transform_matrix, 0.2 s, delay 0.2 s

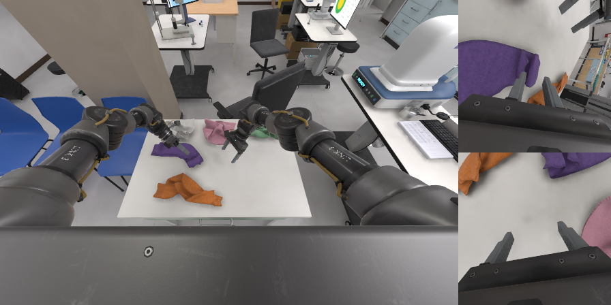R 552 1 850, -28 45 -85, 85 53 0, 88. L 554 225 870, -33 -64 -69, -63 -40 67, 33. Base. Camera 120 0 1553, 53 0 -85, 0 -100 0
right matrix: -0.451 0.848 -0.279 0.552 0.720 0.530 0.447 0.001 0.527 0.001 -0.850 0.850; gripper: 0.088
left matrix: 0.708 -0.627 -0.325 0.554 -0.651 -0.400 -0.645 0.225 0.274 0.668 -0.692 0.870; gripper: 0.033
base: 0.000 0.000 0.000

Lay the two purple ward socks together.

left matrix: 0.707 -0.626 -0.328 0.556 -0.652 -0.399 -0.645 0.226 0.273 0.670 -0.690 0.872
